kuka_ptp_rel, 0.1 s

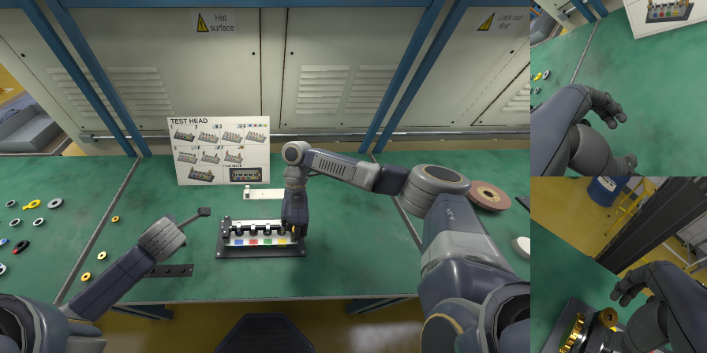R joints 23 74 -95 73 106 -103 -125, 396 -107 141, 0 0 -100, -100 4 0, 36, tips 15 22 125, 24 72 126, 6 72 125, -10 40 66, -22 39 60. L joints 85 42 -114 124 1 -95 79, 377 266 119, 0 0 -100, -77 -64 0, 40, tips 15 -19 124, 24 -74 125, 7 -74 125, -10 -40 66, -22 -39 59. Torso joints 652. Base. Camera 112 0 710, 66 -1 -75, -2 -100 0

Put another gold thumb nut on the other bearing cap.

R: PTP_REL {A1 -0.15, A2 -0.39, A3 -0.22, A4 -0.14, A5 -0.61, A6 0.36, A7 -0.32}
R: GRIP(36.0)
L: PTP_REL {A1 3.31, A2 1.00, A3 0.32, A4 -1.36, A5 1.11, A6 2.01, A7 -0.08}
